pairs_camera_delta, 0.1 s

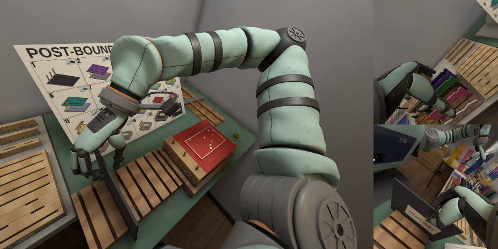R -147 84 251, -9 84 54, -67 35 -66, 17, tips 12 24 104, 18 54 105, 3 54 105. L -416 115 12, -22 69 69, 66 62 -42, 81, tips 13 10 103, 18 -89 104, 3 -90 105. Base. Head -44 32. Camera 413, 22 -69 -69

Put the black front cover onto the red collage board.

R: position x=+0 y=+0 z=+0 grip=-6 thumb thumb_x=+0 thumb_y=+5 thumb_z=+0 index index_x=+0 index_y=-5 index_z=+0 middle middle_x=+0 middle_y=-4 middle_z=+0 | L: position x=+0 y=+0 z=+0 | base forward=+0 left=+0 turn_left=+0.0
